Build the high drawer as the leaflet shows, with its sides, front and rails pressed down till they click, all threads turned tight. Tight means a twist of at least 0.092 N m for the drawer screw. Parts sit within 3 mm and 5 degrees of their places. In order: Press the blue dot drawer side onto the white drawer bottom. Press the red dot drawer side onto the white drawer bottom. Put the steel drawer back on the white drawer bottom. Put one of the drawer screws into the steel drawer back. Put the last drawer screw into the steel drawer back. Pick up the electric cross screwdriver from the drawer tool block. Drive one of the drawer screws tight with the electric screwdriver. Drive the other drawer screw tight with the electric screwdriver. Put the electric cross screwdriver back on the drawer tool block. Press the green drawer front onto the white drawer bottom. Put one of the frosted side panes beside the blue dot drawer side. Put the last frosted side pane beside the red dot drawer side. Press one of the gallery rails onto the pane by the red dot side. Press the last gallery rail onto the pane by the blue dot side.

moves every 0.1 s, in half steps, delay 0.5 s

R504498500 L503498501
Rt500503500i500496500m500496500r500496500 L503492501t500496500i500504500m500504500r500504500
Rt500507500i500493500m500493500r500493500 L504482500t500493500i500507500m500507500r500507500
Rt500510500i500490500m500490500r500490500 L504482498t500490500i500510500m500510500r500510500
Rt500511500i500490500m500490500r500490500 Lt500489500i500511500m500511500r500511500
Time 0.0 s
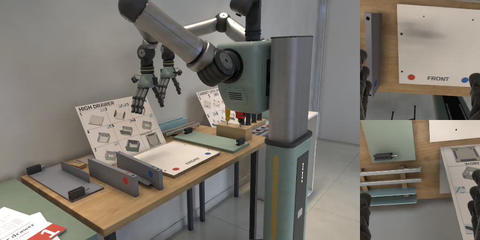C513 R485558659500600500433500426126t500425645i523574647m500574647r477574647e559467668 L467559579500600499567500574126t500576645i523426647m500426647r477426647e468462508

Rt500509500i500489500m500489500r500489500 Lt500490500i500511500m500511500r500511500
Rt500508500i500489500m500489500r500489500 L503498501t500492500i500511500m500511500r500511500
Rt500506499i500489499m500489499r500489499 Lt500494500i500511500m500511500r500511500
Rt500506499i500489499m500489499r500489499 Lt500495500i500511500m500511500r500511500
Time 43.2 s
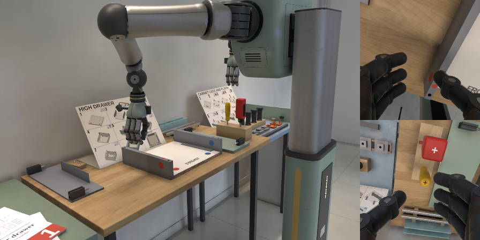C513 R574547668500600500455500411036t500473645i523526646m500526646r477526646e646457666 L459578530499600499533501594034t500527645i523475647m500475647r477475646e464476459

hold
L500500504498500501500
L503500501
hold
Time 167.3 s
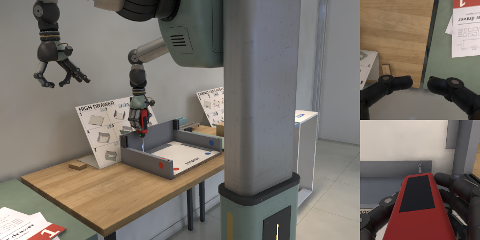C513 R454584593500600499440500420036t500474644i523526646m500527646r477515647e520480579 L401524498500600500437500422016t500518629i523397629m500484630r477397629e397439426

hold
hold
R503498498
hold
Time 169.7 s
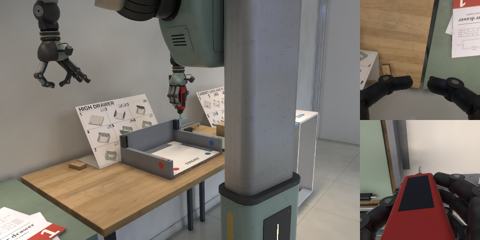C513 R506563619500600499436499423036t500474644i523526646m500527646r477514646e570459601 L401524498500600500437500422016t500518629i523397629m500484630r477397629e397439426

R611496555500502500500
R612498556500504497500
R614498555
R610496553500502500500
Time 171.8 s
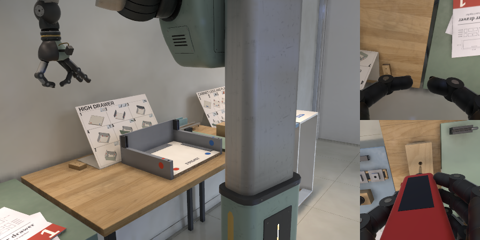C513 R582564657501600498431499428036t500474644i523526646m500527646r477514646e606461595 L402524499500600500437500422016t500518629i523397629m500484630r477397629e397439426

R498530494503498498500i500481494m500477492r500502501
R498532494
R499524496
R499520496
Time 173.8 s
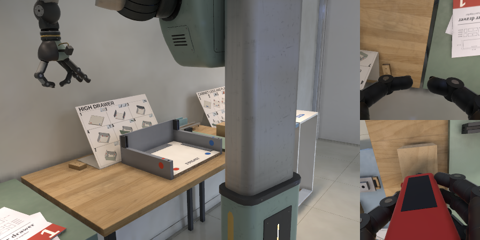C513 R581587657502600499432500427036t500474644i523527647m500528646r477512644e599473597 L402524499500600500437500422016t500518629i523397629m500484630r477397629e397439426

Rr500502500
Rt500497500i500503500m500503500r500504500
Rt500492500i500506500m500507500r500513501
Rt500487501i500510500m500511500r500524502
Rt500489501m500511500r500529502
Rt500494501i500505500m500506500r500517501
Rm500501500r500506501
Rt500499500m500498500
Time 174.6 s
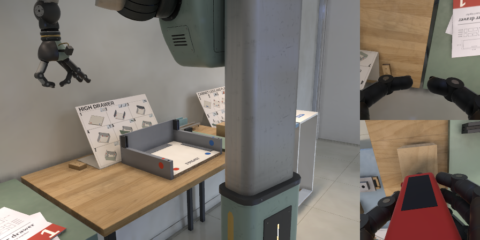C513 R581587657502600499432501427043t500471644i523530647m500531647r477514644e599473597 L402524499500600500437500422016t500518629i523397629m500484630r477397629e397439426

Rm500497500r500498500
Rm500497500
hold
hold
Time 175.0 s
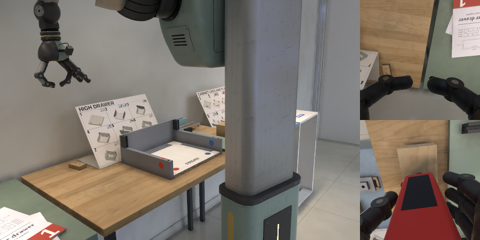C513 R581587657502600499432501427063t500461645i523538647m500541647r477540646e599473597 L402524499500600500437500422016t500518629i523397629m500484630r477397629e397439426

Lt500502503i500502501m500498503r500501501
Lt500514512i500508506m500486511r500508506
Lt500533518i500516511m500465518r500516511
Lt500548515i500524514m500452514r500524515
Lt500544507i500522512m500456506r500522512
Lt500532499
Lt500518497m500487498
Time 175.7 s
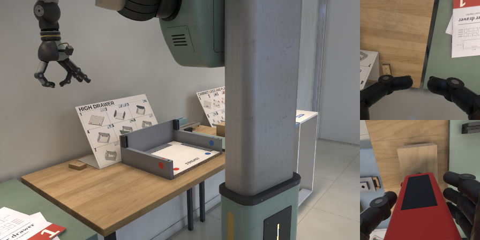C513 R581587657502600499432501427061t500460645i523538647m500538647r477538646e599473597 L402524499500600500437500422018t500519630i523399630m500483632r477398630e397439426

hold
Lm500498499
R500468497t500504500i500496500m500496500r500497500 L523514510500510500500t500497499i500505500m500503499r500504500
R500414497t500505500i500495500m500495500r500495500 L563542530500526500500t500493499i500508500m500507499r500507500
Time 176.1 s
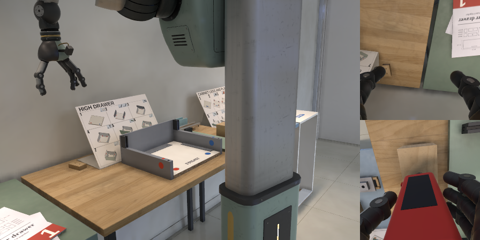C513 R581587657502600499432501427061t500460645i523538647m500538647r477538646e599473597 L402524499500600500437500422112t500563648i523422644m500434648r477421645e397439426

R502376499i500495500m500495500 L592560546500538500500t500490499i500511500m500509500r500510500
R503368498t500505500i500494500m500495500r500495500 L600564550501540502500t500490499i500511500m500510500r500510500
R484386485502486499500t500505500i500495500m500495500r500495500e527442490 L604566552500542500500t500491500i500511500m500511500r500511500e499500618
R453426460506460498500t500502500i500499499m500499500r500499500 L603566551502542499500t500492500i500511500m500511500r500511500e508504624
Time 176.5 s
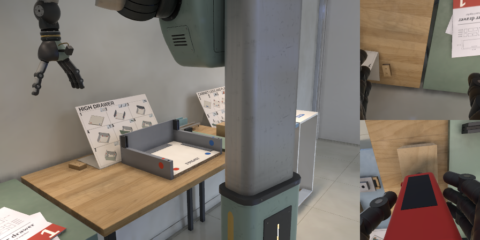C513 R581587656502600499432501427061t500460645i523538647m500538647r477538646e600471597 L402524499500600500437500422126t500575645i523426646m500426647r477426647e397438428

R422462439510438497500t500507499i500496499m500496500r500497500 L600568550502542499500t500493500i500511500m500512500r500511500
R404484425512424496500t500501500i500498500m500498500r500499500 L597566550502540499500t500494500i500511500m500512500r500511500
R395492419513414498500t500503500i500498500r500498500 L600566550502542499500t500494500i500512500m500512500r500511500
R395496419513414498500t500509498i500495499m500495499r500495499e486488505 L600566550502542499500t500493500i500512500m500512500r500511500e543540625
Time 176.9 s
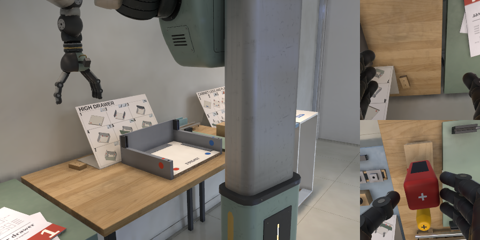C513 R581562657501600500433501426050t500465645i523532647m500533647r477533646e609458594 L421537509499600500418499443110t500565645i523439646m500437647r477438647e396438449

R395498419513414500500t500500501i500501500m500499500r500499500e477486510 L600566550502542499500t500491500i500512500m500512500r500512500e555544621
R396498418511414502500t500499500i500501500 L600566550503540500500t500490500i500512500m500512500r500512500e564548612
R399498418511416504500t500496501m500502500 L599564549503540500500t500490500i500512500m500512500r500512500e571550602
R395496419510414510500 L599566549500542500500t500490500i500511500m500511500r500512500e582554596
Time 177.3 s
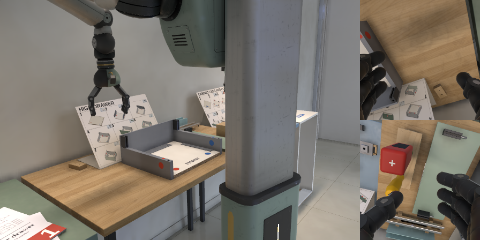C513 R563555644502600509475509403043t500469645i523529647m500529647r477530647e613455592 L443552520500600499404500470088t500557645i523451646m500451647r477450647e401443477

R396498421508414511500 L597564550500540500500t500490500i500505500m500505500r500505500
R400500423508416511500 L598564547502540499500t500490500i500504500m500504500r500505500
R396498421507414512500 L599566549502542499500t500489500m500502500
R398496424505416514500e446498515 L596564548503540500500t500488500
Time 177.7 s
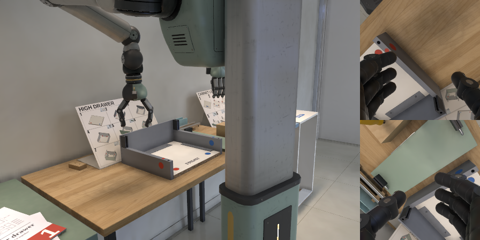C513 R540555627493598517539518410039t500471645i523528646m500528647r477529646e608452594 L465567532500600500400500502066t500549645i523465646m500465647r477464647e416454503

R398498424502416513500e436496515 L575548536503530500500t500497499i500502500m500503500r500503499e573556530
R397498425500414513500e425500516 L534520515502514499500t500499500i500501500m500501500r500501500e526536508
R394498425497414512500e412502513 L503502500t500498500
R391498424495414514500e403502510 Lt500497500
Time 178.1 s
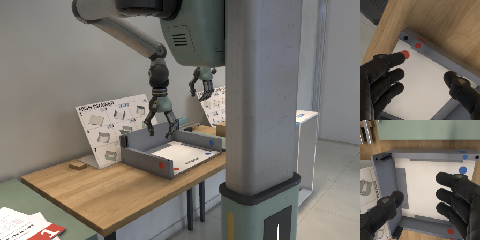C513 R517555610475596513584528453042t500470645i523529646m500529646r477529646e600453597 L487582543500600499406500533048t500538645i523473646m500472647r477472647e436466520

R395498426492416513500e390504503 Lt500494499i500502500m500502500r500502500
R394498425492414513500e370504493 Lt500497500i500499500m500499500r500500499
R407512432494424512500e370510483 Li500499500r500499500
R420532443494436509500e378526477 Lm500499500r500499500
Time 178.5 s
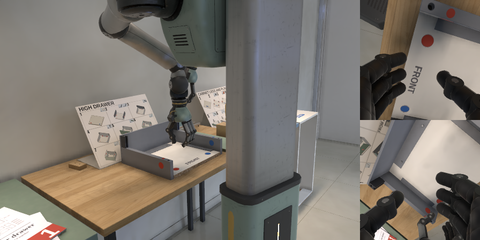C513 R494555594464593493592537513042t500470645i523529646m500529646r477529646e583452600 L500590550500600500413500549040t500532645i523475646m500475647r477474647e445474524

R446564461495456506500e402550476
R476600481498480504500e437570480
R496592495e467564490
R504548499e485530494
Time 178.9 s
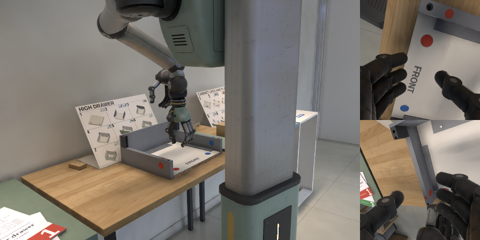C513 R471555578469589466563546562042t500470645i523529646m500529646r477529646e557453599 L500590549501600500413500549035t500528645i523475646m500475647r477475646e445474524

Re496508498
hold
hold
hold
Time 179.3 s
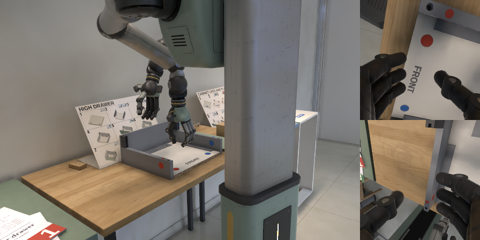C513 R461571571476586456543550575042t500470645i523529646m500529646r477529646e542464595 L499590549501600500413500549036t500528645i523474646m500474647r477474647e445474524

hold
L498500497
hold
hold
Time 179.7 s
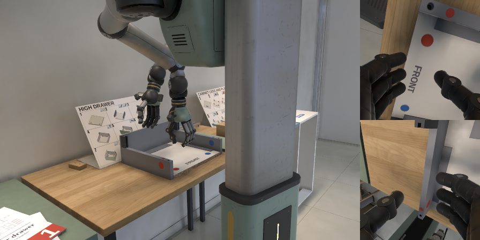C513 R461575571475586456543550575042t500470645i523529646m500529646r477529646e542465595 L500590549500600500413500549036t500528645i523474646m500474647r477474647e445474524

hold
B501498499
B503491497
B506481493
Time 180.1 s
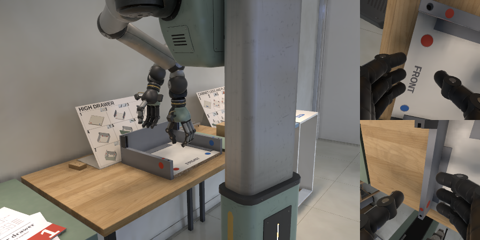C513 R461575571475586456543550575042t500470645i523529646m500529646r477529646e542465595 L499590549500600500413500549036t500528645i523474646m500474647r477474647e445474523

B509470489
B512461486
B514453483
B516447481
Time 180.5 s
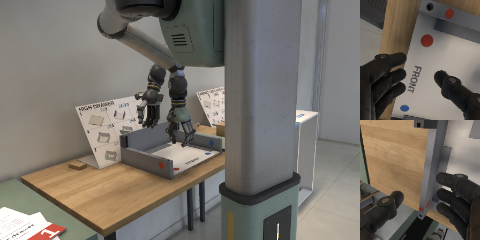C513 R462574572475587457543550575042t500470645i523529646m500529646r477529646e543465596 L500590550501600500413500549036t500528645i523474646m500474647r477474647e446474525

R503498497 B518443479
B518439478
B519437477
B519437477
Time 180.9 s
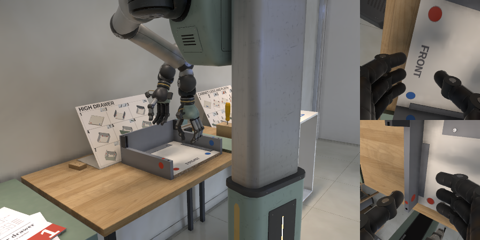C513 R477575589474587458547550573042t500470645i523529646m500529646r477529646e559465609 L514590565501600500415501553036t500528645i523474646m500474647r477474647e459474542

B518439477
B517442479
B516447481
B515453483
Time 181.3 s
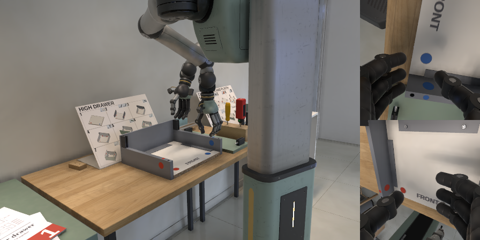C513 R502575614471587459551550570042t500470645i523529646m500529646r477529646e585465629 L537590588501600500419501558036t500528645i523474646m500474647r477474647e481474569

B512462486
B509469489
B506479492
B503490496
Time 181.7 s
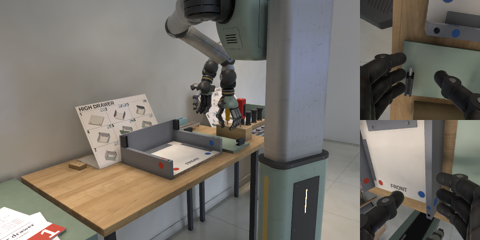C513 R529575638468586461555550566042t500470645i523529646m500529646r477529646e612465647 L563590610500600500423500563036t500528645i523474646m500474647r477474647e504474593

hold
hold
hold
hold
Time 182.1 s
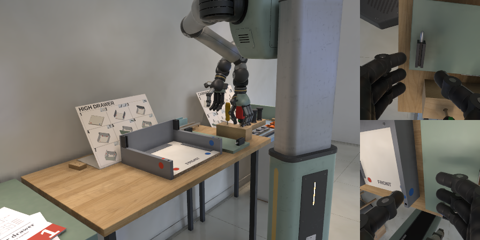C513 R544575649466586462558550564042t500470645i523529646m500529646r477529646e627465655 L576590620500600500425500566036t500528645i523474646m500474647r477474647e517474606

hold
hold
hold
hold
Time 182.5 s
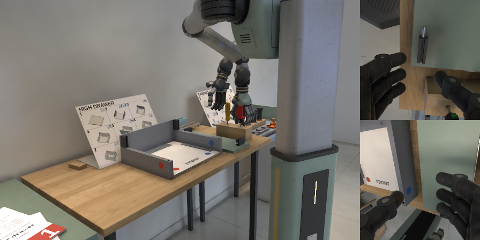C513 R543574649467587463558550564042t500470645i523529646m500529646r477529646e627465655 L576590620501600500425500566036t500528645i523474646m500474647r477474647e518474606

L498502496
L494522498e491534492
L493542496e489552488
L493536496
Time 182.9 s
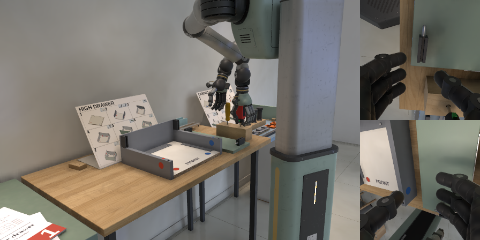C513 R544575650467586462558550564042t500470645i523529646m500529646r477529646e628465656 L577590620500600500425500566036t500528645i523474646m500474647r477474647e518474606

L497518497502500501500
hold
L500500497
hold
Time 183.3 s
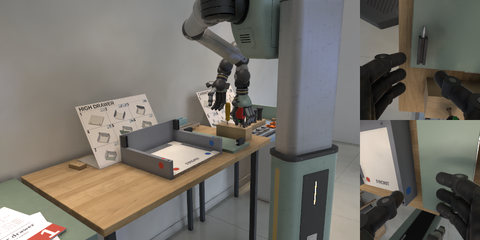C513 R544575649467587463558550564042t500470645i523529646m500529646r477529646e627465656 L576595620501600500425501566036t500528645i523474646m500474647r477474647e517480605

hold
hold
hold
hold
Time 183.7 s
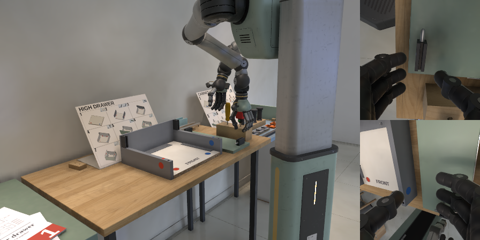C513 R544575649467587463558550564042t500470645i523529646m500529646r477529646e628465656 L575597620500600500425500566036t500528645i523474646m500474647r477474647e517481605

L501498496
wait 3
L498528499500502500500
L498556499e505556486
L500560497500502500500e507562482
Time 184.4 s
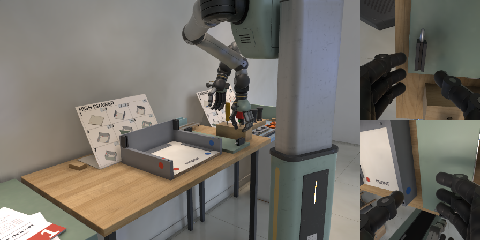C513 R544575649467587463558550564042t500470645i523529646m500529646r477529646e628465656 L576597620500600500425500566036t500528645i523474646m500474647r477474647e517481605

L498548499
L500540497
L500536497e508534488
L498522499
